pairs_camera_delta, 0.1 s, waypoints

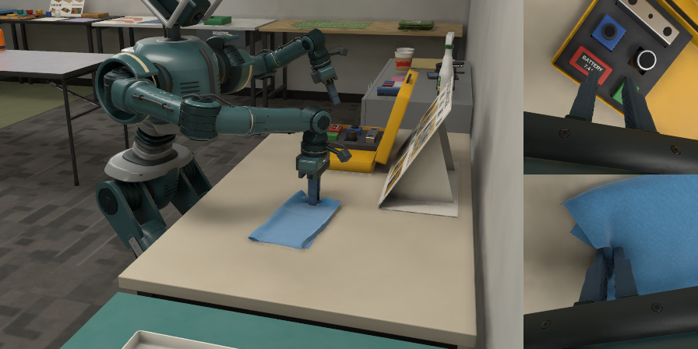R 133 63 1517, 1 94 34, -40 32 -86, 9. L 243 -250 1978, 38 85 36, 13 34 -93, 28. Base. Camera 598, -1 -94 -35

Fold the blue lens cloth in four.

R: position x=-2 y=+3 z=-3 rotation rx=+0.0 ry=+0.7 rz=-0.2 grip=-5 | L: position x=+0 y=+0 z=+0 rotation rx=-0.1 ry=-0.1 rz=-0.1 | base forward=+0 left=-1 turn_left=+0.0
